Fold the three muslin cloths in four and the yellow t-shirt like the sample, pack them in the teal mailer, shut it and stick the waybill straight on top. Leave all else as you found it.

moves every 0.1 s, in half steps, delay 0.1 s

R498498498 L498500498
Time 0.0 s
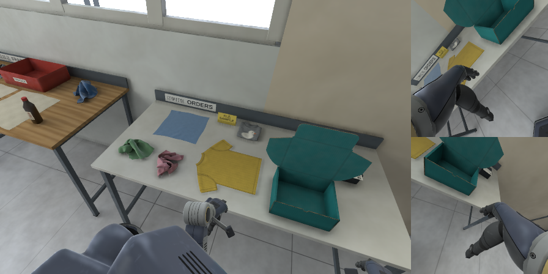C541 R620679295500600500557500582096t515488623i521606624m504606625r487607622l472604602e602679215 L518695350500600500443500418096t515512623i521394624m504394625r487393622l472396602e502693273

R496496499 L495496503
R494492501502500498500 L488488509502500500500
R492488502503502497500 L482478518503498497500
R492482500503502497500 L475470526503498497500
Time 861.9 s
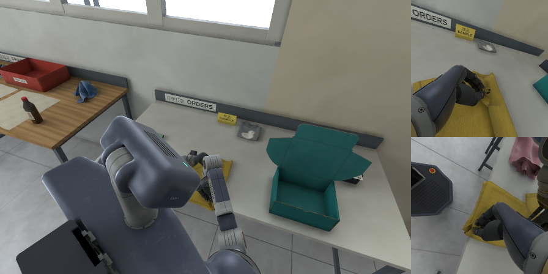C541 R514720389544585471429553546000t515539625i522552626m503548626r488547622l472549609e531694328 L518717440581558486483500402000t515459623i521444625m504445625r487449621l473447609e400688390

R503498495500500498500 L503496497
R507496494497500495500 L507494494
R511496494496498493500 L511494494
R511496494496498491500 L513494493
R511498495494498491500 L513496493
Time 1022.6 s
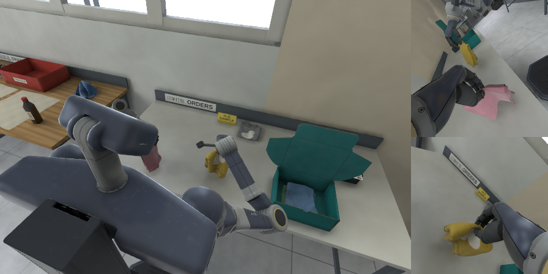C541 R523679430501598521507479598002t515540623i521557625m504557625r487553622l472555609e564675341 L436686445513599496406514530001t516459622i520442625m504444625r488447622l473445609e365677407

hold
hold
hold
R501496496500498500500
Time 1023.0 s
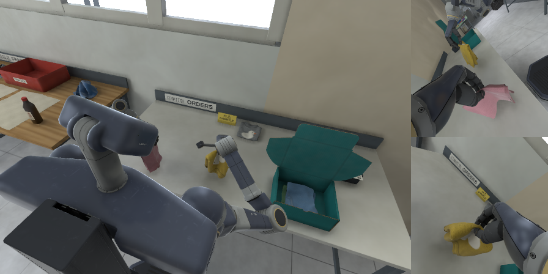C541 R523679430501598521507479598002t515540623i521557625m504557625r487553622l472555609e564675341 L436686445513599496406514530001t516459622i520442625m504444625r488447622l473445609e365677407

R504494491502494500500 L502496498
R508492488504492501500
R507490484505488503500 L501494496
R508486482505486503500 L501492496500500498500
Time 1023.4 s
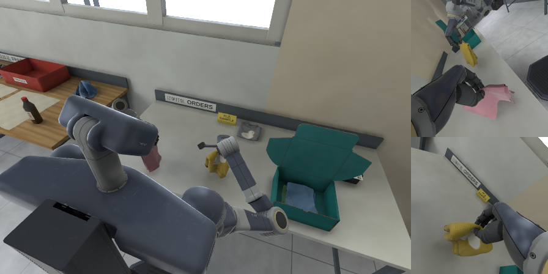C541 R524678429501598522503478597002t515540623i521557625m504557625r487553622l472555609e564675339 L436686446513599496406514530001t516459622i520442625m504444625r488447622l473445609e365677407

R510484479507484503500 L503492497
R512484479507484503500 L503492497e497492505
R512484479505484503500e505500468 L502492498
R512484481505484503500e504502471 L502494498
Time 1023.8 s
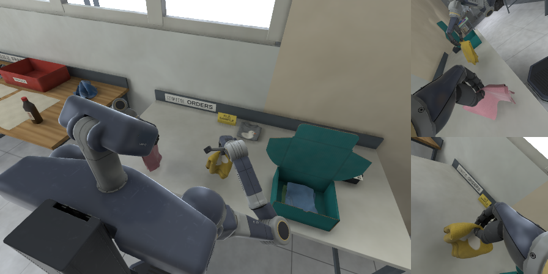C541 R526675425496596526493474596002t515540623i521557625m504557625r487553622l472555609e565677332 L437684445514599495406515530001t516459622i520442625m504444625r488447622l473445609e365676408

R512484481507482503500e502504471 L502494498
R510486479507482503500 L502492498500500498500
R510484479507484503500 L503492497
R510484479505484503500 L503492497
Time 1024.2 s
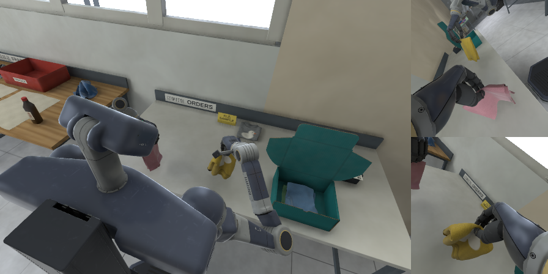C541 R529672421490595530481469593002t515540623i521556625m504557625r487553622l472555609e565678325 L437683445514599495406515530001t516459622i520442625m504444625r488447622l473445609e365676408

R512486481505484503500 L502492498
R512486481507484503500 L502492498
R512484479507484503500 L502492498
R512484479507484503500 L501492496
